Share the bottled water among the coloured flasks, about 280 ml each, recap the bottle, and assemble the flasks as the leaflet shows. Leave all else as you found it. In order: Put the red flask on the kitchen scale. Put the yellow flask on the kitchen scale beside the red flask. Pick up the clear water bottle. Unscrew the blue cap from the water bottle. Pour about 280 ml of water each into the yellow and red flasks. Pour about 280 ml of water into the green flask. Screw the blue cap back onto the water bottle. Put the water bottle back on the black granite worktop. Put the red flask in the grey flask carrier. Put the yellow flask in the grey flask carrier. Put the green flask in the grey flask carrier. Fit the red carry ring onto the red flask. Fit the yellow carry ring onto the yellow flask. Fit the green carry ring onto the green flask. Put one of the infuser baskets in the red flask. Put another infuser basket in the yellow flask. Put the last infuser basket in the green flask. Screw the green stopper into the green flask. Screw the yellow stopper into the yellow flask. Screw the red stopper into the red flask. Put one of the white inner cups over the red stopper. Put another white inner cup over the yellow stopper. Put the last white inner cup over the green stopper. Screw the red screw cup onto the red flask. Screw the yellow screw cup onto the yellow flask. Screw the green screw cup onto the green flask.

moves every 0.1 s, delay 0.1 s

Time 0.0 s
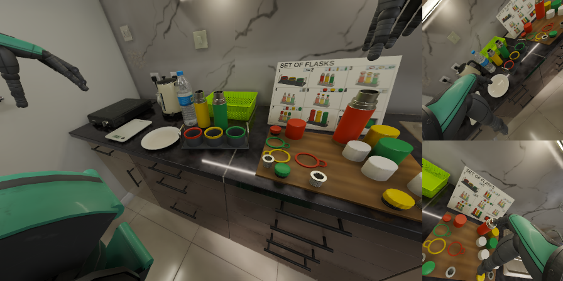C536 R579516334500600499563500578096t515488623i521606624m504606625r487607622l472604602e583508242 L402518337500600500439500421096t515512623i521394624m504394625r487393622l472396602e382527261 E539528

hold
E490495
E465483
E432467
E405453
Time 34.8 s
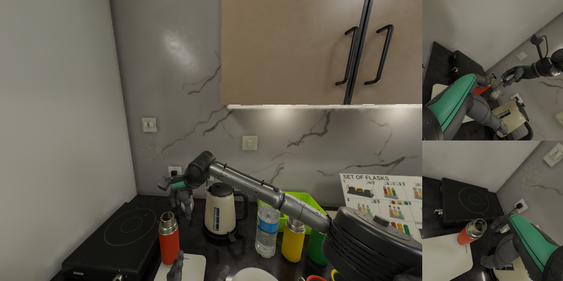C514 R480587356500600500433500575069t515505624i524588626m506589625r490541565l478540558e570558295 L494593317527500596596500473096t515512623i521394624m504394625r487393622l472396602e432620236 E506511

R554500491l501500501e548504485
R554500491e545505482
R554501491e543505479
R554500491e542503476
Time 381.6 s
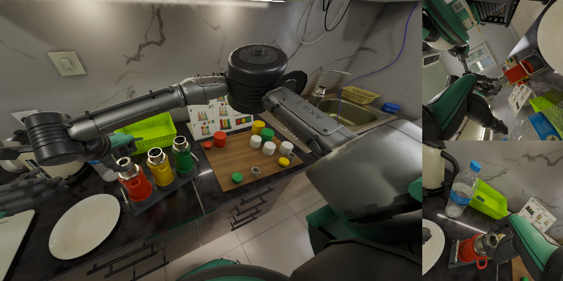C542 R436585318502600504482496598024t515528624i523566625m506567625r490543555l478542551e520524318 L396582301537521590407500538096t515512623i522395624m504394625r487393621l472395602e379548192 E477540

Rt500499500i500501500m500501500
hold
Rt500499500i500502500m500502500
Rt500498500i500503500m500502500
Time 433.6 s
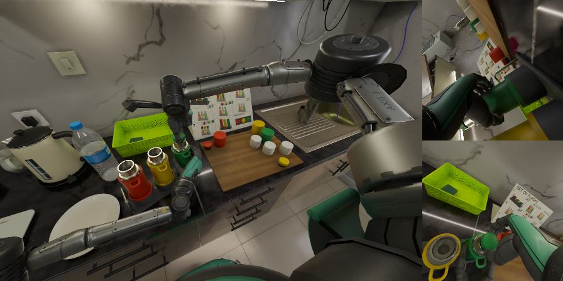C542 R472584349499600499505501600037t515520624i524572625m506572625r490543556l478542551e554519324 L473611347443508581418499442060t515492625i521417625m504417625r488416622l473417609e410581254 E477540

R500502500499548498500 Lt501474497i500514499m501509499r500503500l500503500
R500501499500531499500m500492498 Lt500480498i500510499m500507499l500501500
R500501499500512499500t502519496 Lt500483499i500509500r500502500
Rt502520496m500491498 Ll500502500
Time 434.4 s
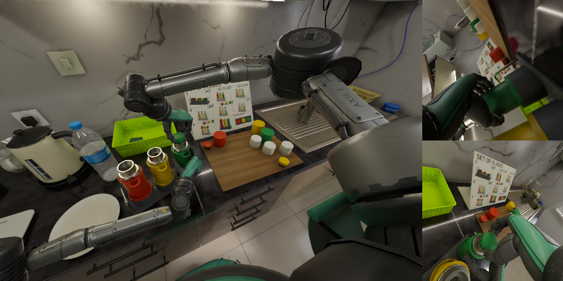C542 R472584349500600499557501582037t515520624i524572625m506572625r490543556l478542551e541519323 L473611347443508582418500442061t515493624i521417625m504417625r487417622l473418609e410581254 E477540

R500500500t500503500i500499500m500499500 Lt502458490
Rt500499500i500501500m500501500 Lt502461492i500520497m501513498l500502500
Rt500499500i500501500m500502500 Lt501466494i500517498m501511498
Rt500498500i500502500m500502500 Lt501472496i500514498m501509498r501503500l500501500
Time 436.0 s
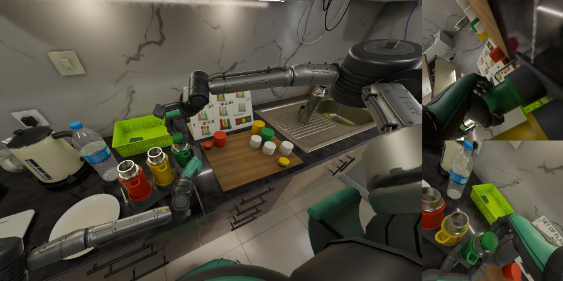C542 R472584348500600499417501556053t515512625i524581625m506581625r490540565l479539559e576524320 L473611347443508581418499442060t515493624i521417625m504417625r487417622l473418609e410581254 E477540

R500499501500457501500 Lt500478498i500510499m500507499r500502500
R499499501500455501500e493531506 Lt500480498i500509499
R500500501500453501500 Lt500478498i500510499
R501501501499450501500 Lt501470496i500514498m501509498r501503500l500502500
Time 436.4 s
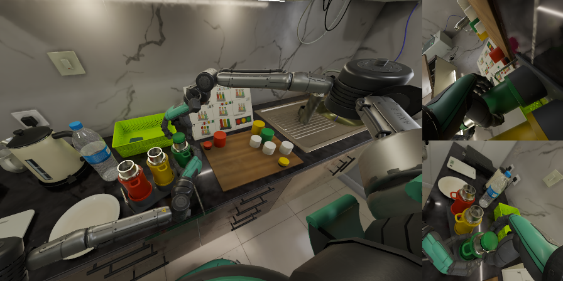C542 R472584348500600499400500495053t515512625i524581625m506581625r490540566l478539560e573534322 L473611347443508581418500442061t515493624i521417625m504417625r487417622l473418609e410581254 E477540

R500499500500447501500 Lt502462493i499518498m501512498r501504499l500503500
R499500500500445501500 Lt502461493i499519498
R499500500500447501500
R499500499500465500500 Lt502462493r500504500l500504501
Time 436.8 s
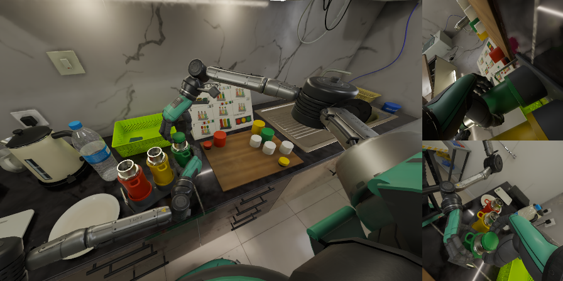C542 R473584349499600499432498426053t515513625i524581625m506581625r490540566l478539560e554539326 L473611347443508581418500442061t515493624i521418625m504417625r488417621l473418609e410581254 E477540

hold
R501499500501498499500 Lt502465494i500517498m500511498l501503501
hold
Lt502467495i500516498m500510498l501501500
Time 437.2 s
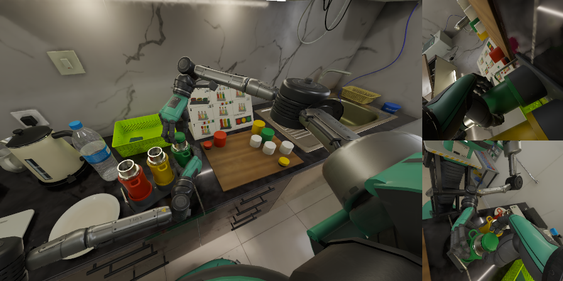C542 R473584348499600499449498414053t515513625i524581625m506581625r490540566l478539560e550539326 L473611347443508581418499442061t515493624i521418625m504417625r487417622l473418609e410581254 E477540

Lt502468495i500515498
Lt502469495
R500500500t500501500i500499500m500499500 Li499514498r500503500l499501500
R499500501t500505500i500495500m500495500 Lt501470496m500509498
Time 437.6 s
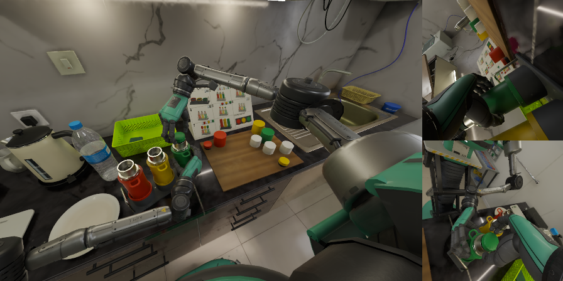C542 R473584348500600499449499414053t515513625i524581625m506581625r490540566l478539560e550539326 L473611347443508581418500442061t515493624i521418625m504417625r487417622l473418609e410581254 E477540

hold
R498500500t500505500i500495500m500495500 Lt501471496l500502500
R499500500t500504500i500496500m500495500
Rt500504500i500496500
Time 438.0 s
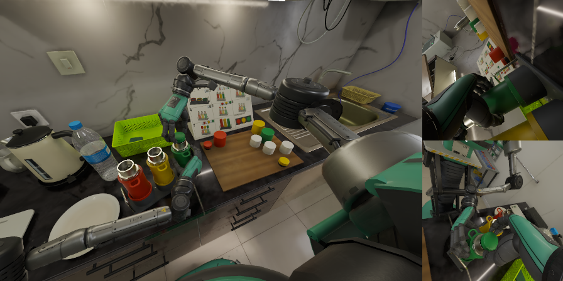C542 R472584349500600499449499414043t515517625i524575625m506576625r490540566l478539560e549539326 L473611347443508581418499442061t515493624i520417625m504417625r487417622l473418609e410581254 E477540

Rt500502499i500499500m500499499 Lt502471496l500503500
Rt501518496i499492499m500491497r500500498l500500498
Rt503533489i498484496m499484494r500500497l501500497
R500500500500515500500t504539486i498480495m499480493e517496500
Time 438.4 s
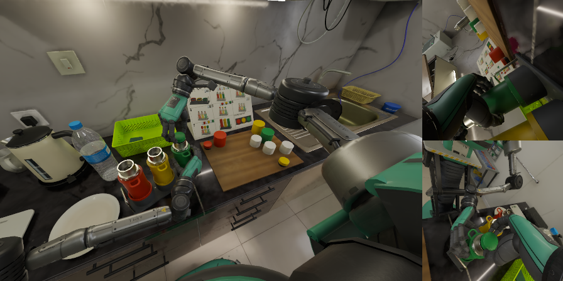C542 R472584349500600499449499414038t515521624i524574625m506574625r490540565l478539559e549539326 L473611347443508581418499442061t515493624i520417625m504417625r487417622l473418609e410581254 E477540

R500500500500537500500t503536487r500500497l501501497
R501500500500551499500t503535488r500500497
R502500499499555500500t503531490i498483496m500483495l501500498e549493492
R501500499500553500500t502526493i498486497m500486496r500500497l500500498
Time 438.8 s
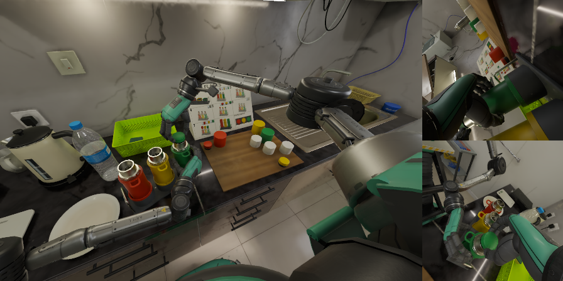C542 R472584349501600499412500453037t515522624i524573625m506573625r490540561l479540555e567537324 L473611347443508581418499442061t515493624i520417625m504417625r487417622l473418609e410580254 E477540

R500500500500550500500t501521495i499489498m500489497l500500498
R499500500500548500500t501514497i499492499m500492498r500501497l500500498
R499500500500546500500t501512498i499494499m500493499l500501498e511481495
R500500500500544500500t500510498m500494499r500501498l500501498 Lt501471496l500504501
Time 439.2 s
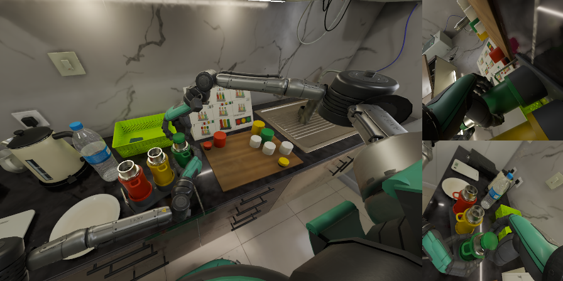C542 R472585349500600499403500524038t515520624i524573625m506573625r490540558l479540553e577531321 L473611347443508582418499443061t515493624i520417625m504417625r487417622l473418609e410581255 E477540

R500500500500545499500t500512498e494492501 Le499501499
R500500500500547499500t501516497i499492499m500492498r500501499l500501499
R499500500500550500500t501519496i499491498m500491497 Ll500502500
R499500500500553500500r499501499e466490508
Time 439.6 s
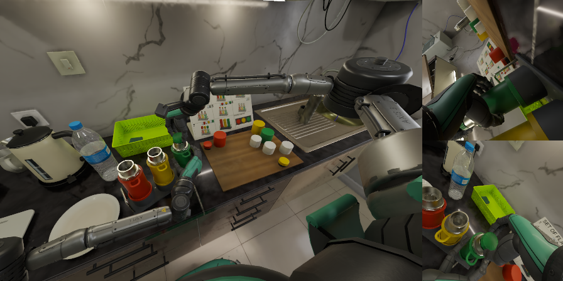C542 R472585348500600499439501579038t515520624i524573625m506573625r490541557l478541551e571528322 L473611347443508582418499443061t515493624i520417625m504417625r487417622l473418609e410581254 E477540

R499500500499554499500r499501499
R499500501499555499500m500492498
R499500500499555499500r500501499e449500505
R500500500499555498500e449498501
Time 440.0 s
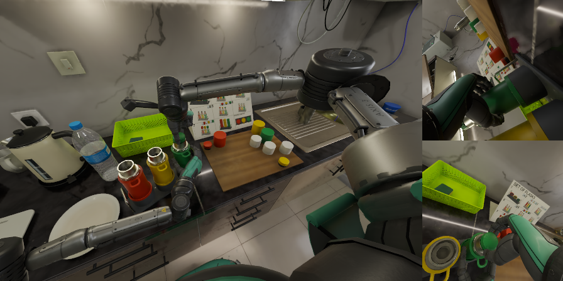C542 R472585349498600499513501599038t515520624i524572625m506573625r490542556l478542551e552526325 L473611347443508581418499442061t515493624i520417625m504417625r487417622l473418609e410581254 E477540

R500500499499541498500
R500500499500519499500e482499499
hold
hold
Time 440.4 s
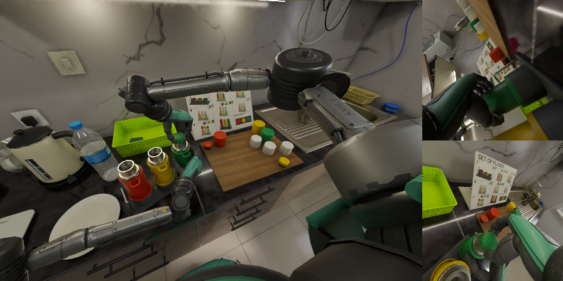C542 R472585349499600499557501582038t515520624i524572625m507573625r490543556l478542551e543525324 L473611347443508582418499443061t515493624i520417625m504417625r487417622l473418609e411581254 E477540

R500500500499500500500
hold
hold
R500499500t501510498i499496499m500496499e499496499
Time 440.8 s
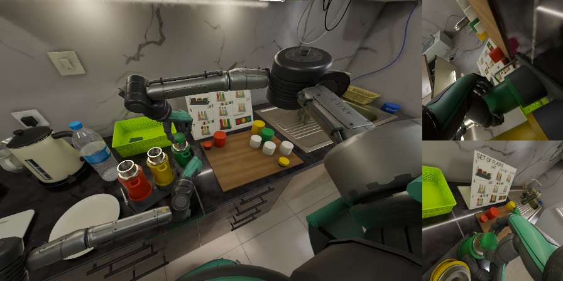C542 R472585349500600499557501582038t515520624i524572625m507573625r490543556l478542551e542525324 L473611347443508582418499442061t515493624i520417625m504417625r487417622l473418609e410581254 E477540

Rt500499500i500499500m500499500e501494499
Ri500501500m500501500
Rt500499500i500502500m500502500
R500499500t500499500i500503500m500503500
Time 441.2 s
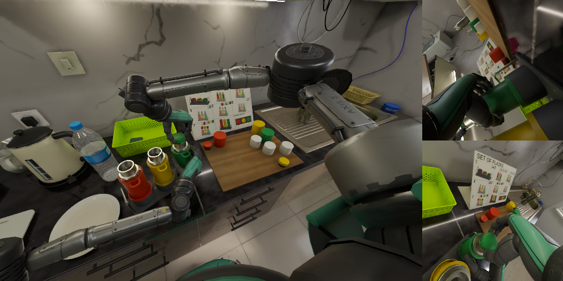C542 R472585349499600499557501582041t515517625i524573625m507573625r490543556l478542551e542524324 L473611347443508581418499442061t515493624i520417625m504417625r487417622l473418609e410581254 E477540

R500499500500496500500t500498500i500503500m500503500e501494499 Lt501470496i500515499l500503501
R500499500500478500500t500494500i500506500m500506500r500500503l501498502e517488499
R500500499500458501500t500496500r500499503l501497503
R501499499500448501500r500498507l500498505
